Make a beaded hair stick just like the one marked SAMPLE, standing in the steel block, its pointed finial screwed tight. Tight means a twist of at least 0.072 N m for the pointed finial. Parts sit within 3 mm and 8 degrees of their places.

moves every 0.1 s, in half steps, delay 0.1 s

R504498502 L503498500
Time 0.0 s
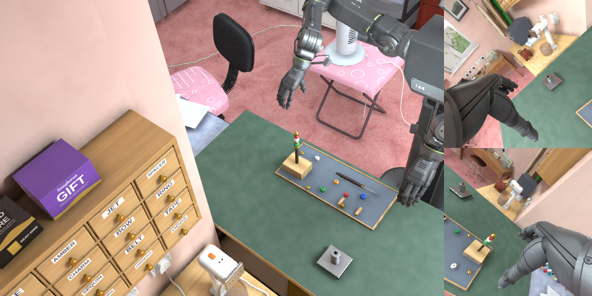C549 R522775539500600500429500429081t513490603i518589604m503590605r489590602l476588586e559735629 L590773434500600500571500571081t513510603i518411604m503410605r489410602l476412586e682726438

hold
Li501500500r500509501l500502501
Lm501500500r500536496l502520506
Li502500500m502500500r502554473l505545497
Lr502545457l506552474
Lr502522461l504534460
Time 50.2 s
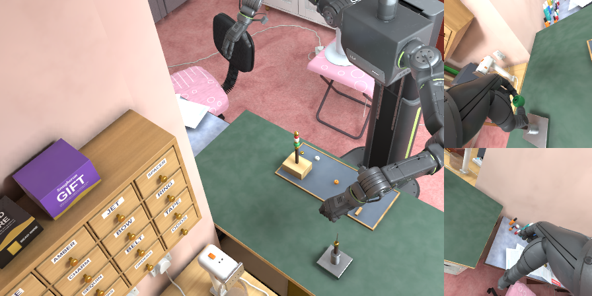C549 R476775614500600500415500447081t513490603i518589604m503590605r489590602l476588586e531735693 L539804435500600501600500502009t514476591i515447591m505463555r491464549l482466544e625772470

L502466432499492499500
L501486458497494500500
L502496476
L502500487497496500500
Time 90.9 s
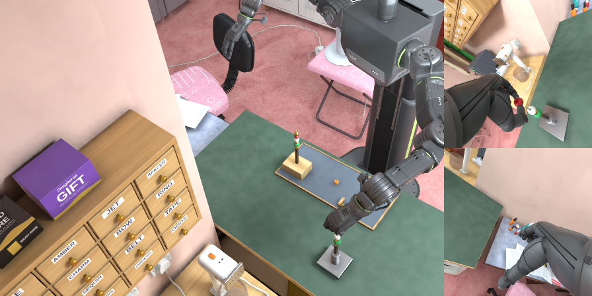C549 R476775614500600500415500447081t513490603i518589604m503590605r489590602l476588586e531735693 L539796420500600501598500522005t515474590i515450591m506463554r492465548l482466544e617766471

hold
hold
hold
L503508500
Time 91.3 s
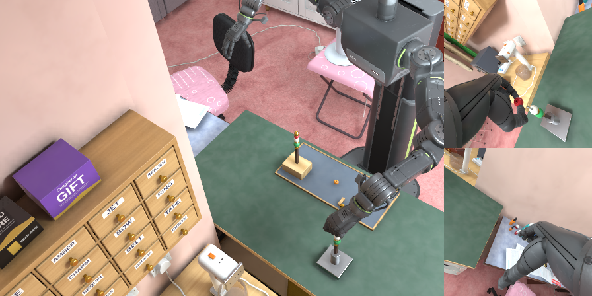C549 R476775614500600500415500447081t513490603i518589604m503590605r489590602l476588586e532735693 L538797420500600500597500525005t515474590i515450591m506463554r492465548l482466544e617766471

L504514502
L506520503
L506522503
L504520502
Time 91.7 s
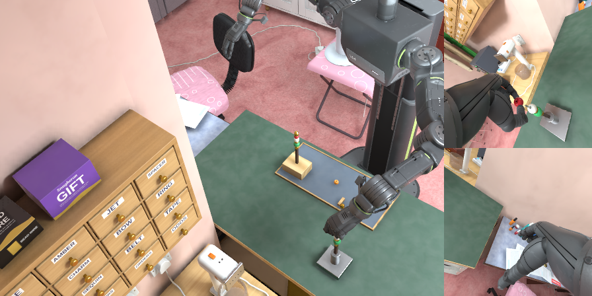C549 R476775614500600500415500447081t513490603i518589604m503590605r489590602l476588586e531735693 L539800420500600500597500525005t515474590i515450591m506463554r492465548l482466544e617767471

L503520503
L503518503
L503518503
L501522501
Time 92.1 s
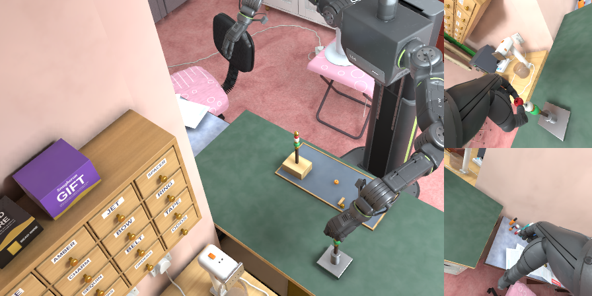C549 R476775614500600500415500447081t513490603i518589604m503590605r489590602l476588586e531735693 L539803420500600500597500525005t515474590i515450591m506463554r492465548l482466544e618769471

L501524501
L501518501
Lt501497499i500503499
Lt500499500i500501500
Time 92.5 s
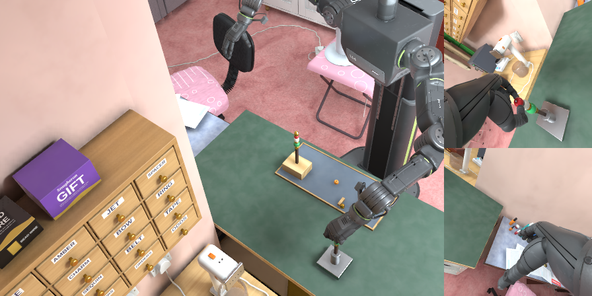C549 R476775614500600500415500447081t513490603i518589604m503590605r489590602l476588586e531735693 L539807419500600500597500525005t515474590i515450591m506463554r492465548l482466544e618771471

Lt500501500i500499500
Lt500501500
Lt500502499i500498499
Lt500503500i500498500
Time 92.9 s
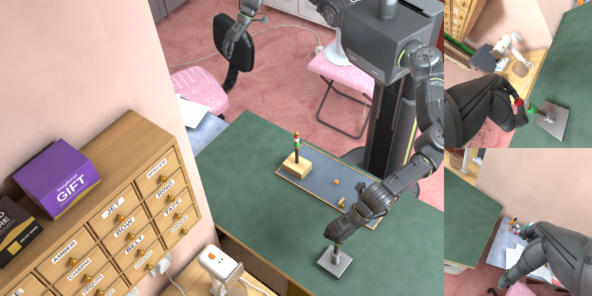C549 R476775614500600500415500447081t513490603i518589604m503590605r489590602l476588586e531735693 L539807420500600500597500525007t515476591i515449592m506463554r492465548l482466544e618771471

Lt499505500i499496500
Lt499503500i499495500m500500502r500500502l500500501
Lt499500500m500501505r500500503
Lt500499500m500501506r500501503l500501505
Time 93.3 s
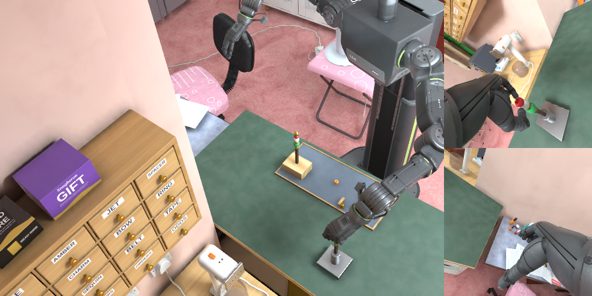C549 R476775614500600500415500447081t513490603i518589604m503590605r489590602l476588586e531735693 L539807420500600500597500525014t514480590i514444591m506463555r492465549l482466544e618771471

Lr500500503
Lm500500503l500500503
Lr500500502l500500501
Lm499500502r500500502l501500501
Ll501501502
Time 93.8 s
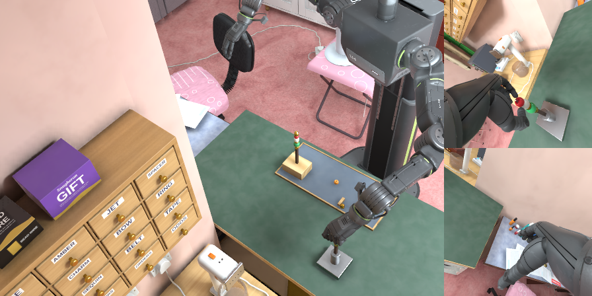C549 R476775614500600500415500447081t513490603i518589604m503590605r489590602l476588586e531735693 L539807420500600500597500525013t514479590i514443591m506464562r492465553l482466549e618771471

Lr500500501l500500501
Lr500501501l500501501
L501492501
L501478501
L501460501
L503444503
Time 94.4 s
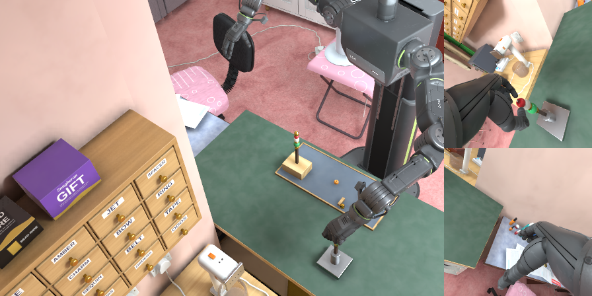C549 R476775614500600500415500447081t513490603i518589604m503590605r489590602l476588586e531735693 L539805419500600500597500525013t514479590i514443591m505464562r492466555l482468550e618771471

L503440503
L503446503
L503462503e493478498
L501478501
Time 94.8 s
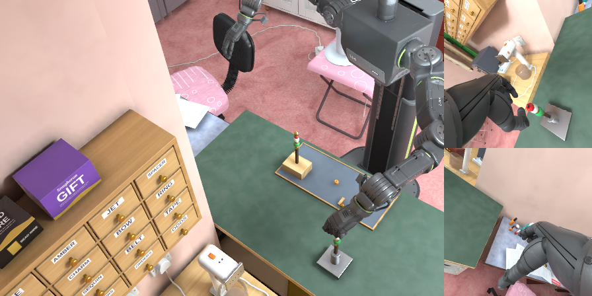C549 R476775614500600500415500447081t513490603i518589604m503590605r489590602l476588586e531735693 L539796420500600500597500525013t514479590i514443591m505464562r492466555l482468550e617767471

hold
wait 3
Lt500502503i500497505m500500503
Lt500510511i498487512m500496518
Lt501522514i502476513m499477536
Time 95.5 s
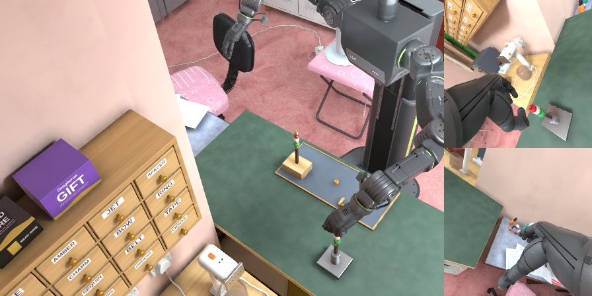C549 R476775614500600500415500447081t513490603i518589604m503590605r489590602l476588586e532735693 L539794420500600500597500525014t514479591i514442592m505464563r492466555l482468550e617765471

Lt501526510i505474507m500456538
Lt499521503i506484502m500455525
Lt498511499i505494500m502466508
Lt498506499i502496500m501483501
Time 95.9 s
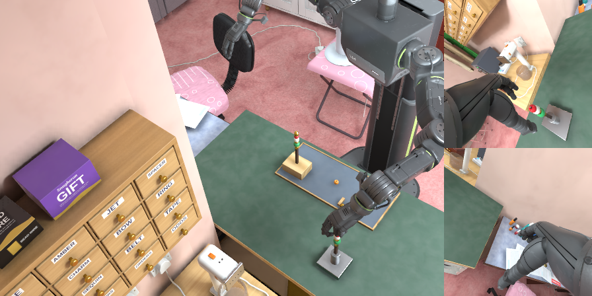C549 R476775614500600500415500447081t513490603i518589604m503590605r489590602l476588586e532735693 L539794420500600500597500525071t515505604i518414605m504427605r492466555l482468550e617765471

Lm501492499
hold
L501500504t500493501i500502501m500502500
L494508517500498500500t500487501i500507500m500508500
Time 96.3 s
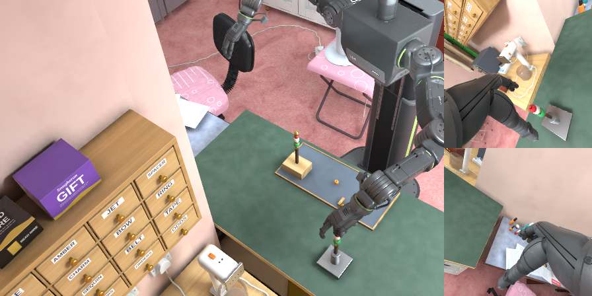C549 R476775614500600500415500447081t513490603i518589604m503590605r489590602l476588586e532735693 L539794420500600500597500525081t513511603i520412605m505410605r492466555l482468550e617765471

L485518531500494500500t500484501i500512500m500512500
L472530554500492500500t500487500i500511500m500512500
L461542572500488500500t500488500i501511500m500512500
L458554589500486500500t500486500i500513500m500512500
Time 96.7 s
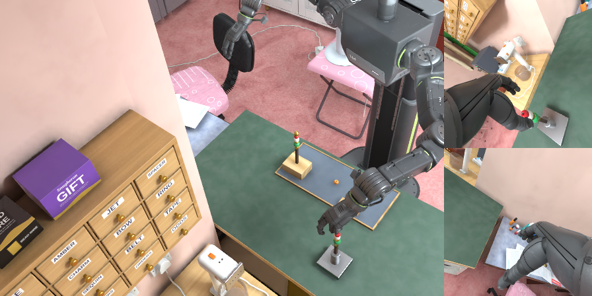C549 R476775614500600500415500447081t513490603i518589604m503590605r489590602l476588586e532735693 L536798425500600500596500528057t513494604i519424605m505423605r492466555l482468550e619767471

L459562599500484500500t500491500i500512500m500512500
L473568605501484501500t500494500i500512500m500512500
L493574606501484501500t500497500i500505500m500511500
L524576598501484501500t500497500i500505500m500505500e552520500
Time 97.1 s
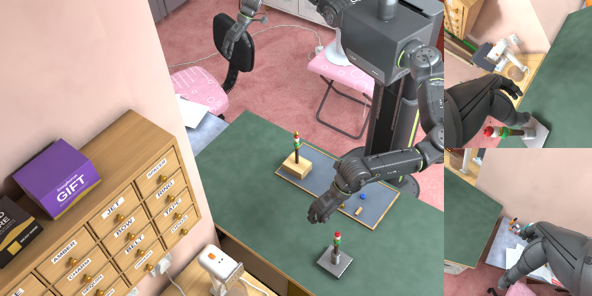C549 R476775614500600500415500447081t513490603i518589604m503590605r489590602l476588586e532735693 L530808441500600500593500537032t513483605i520439605m505438605r492466555l482468550e622772471

L548576592501484501500t500497500i500503500m500503500
L567574585501484501500t500500499i500501500
L575574583503484500500t500495499i500503499m500504499r500500499l500499499
L577576581501486499500t500499500i500501500m500501500r500500501
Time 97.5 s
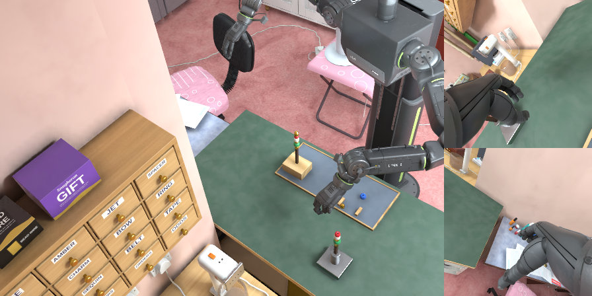C549 R476775614500600500415500447081t513490603i518589604m503590605r489590602l476588586e532735693 L537821456500600499589501546026t513481604i520442605m505442605r492466555l482468550e632775471

L577574579501486499500t500498500i500502500m500501500r500500501
L571574573501486499500t500495499i500503499m500502499r500500498l501500498
L563568564501486499500t500500501i500499500m500499500r499500500l501500501
L544558547501490499500r500500501
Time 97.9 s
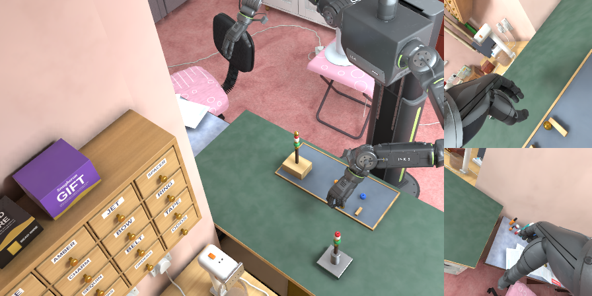C549 R476775614500600500415500447081t513490603i518589604m503590605r489590602l476588586e531735693 L549834469500600499585500553019t513477604i520445605m505445605r492466554l482467549e643777472

L529544528500492500500t500502501i500498501r500500501l500500501
L514528515t500501500
L510516507
L504508504
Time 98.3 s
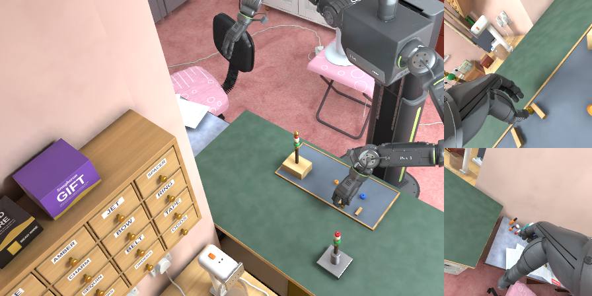C549 R476775614500600500415500447081t513490603i518589604m503590605r489590602l476588586e531735693 L554841473500600499582500557023t513478605i520443605m505443605r492466555l482467550e646779473

hold
hold
hold
L504516499
L507532496
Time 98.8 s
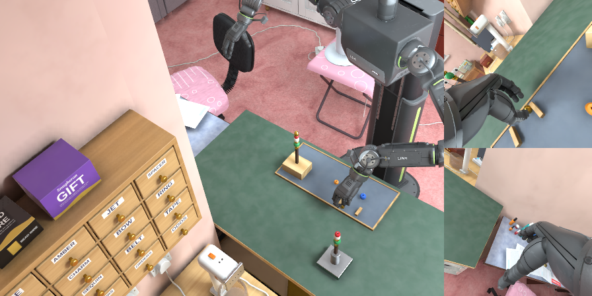C549 R476775614500600500415500447081t513490603i518589604m503590605r489590602l476588586e531735693 L554842474500600499582500557023t513479605i520443605m505443605r492466555l482467550e646780473

L507540496
L504536496
L503522500
hold
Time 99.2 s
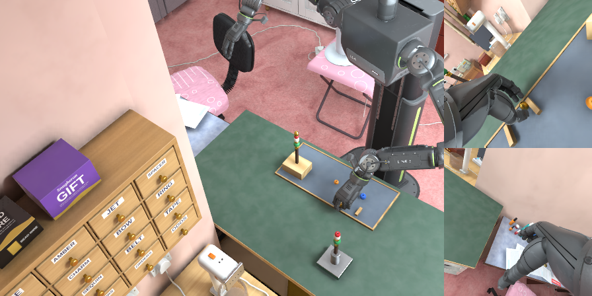C549 R476775614500600500415500447081t513490603i518589604m503590605r489590602l476588586e531735693 L555847473500600500582500557023t513479605i520443605m505443605r492466555l482467550e646782474

L501504501
Lt500497500i500503500m500502500
Lt500494500i500505500m500505500
L501504501501500499500
